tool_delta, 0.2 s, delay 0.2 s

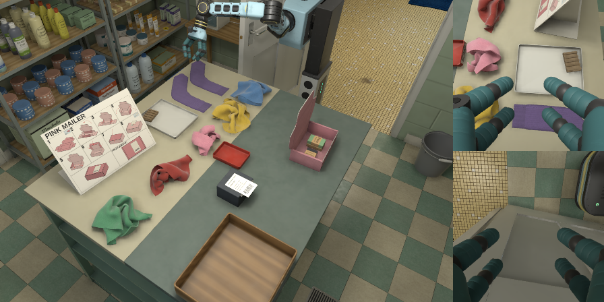R 723 1161 2414, 0 100 0, -51 0 -86, 57, tips 18 -37 131, 19 36 131, -19 37 131, -19 -37 131. L -157 905 1468, -29 81 -51, -87 0 50, 30, tips 19 23 131, 19 -23 131, -19 -23 131, -19 23 131. Base. Camera 1233, 1 73 69, 100 -1 0

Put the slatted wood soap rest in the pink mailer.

R501500500500500500501t500500500i500500500m500500500r500500500 L500499500500500500501t500501500i500500500m500500500r500500500 B534501500
